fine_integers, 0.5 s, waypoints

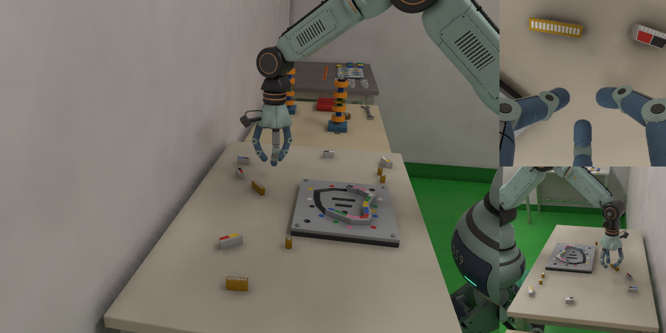R 458 -270 69, 1 2 -100, 3 -100 -2, 29, tips 0 -22 147, 20 11 147, -20 11 146. Base. Camera 574 731 484, -5 -91 -40, -100 5 0
45774,-26957,6947,-31224,-505,-117,2921,0,-2246,14670,1968,1133,14668,-1965,1126,14638,0,0,0

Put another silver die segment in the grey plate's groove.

50800,-37302,5338,-28971,12149,93,2902,0,-2274,14704,1944,1177,14686,-1931,1109,14685,-57,-5,0
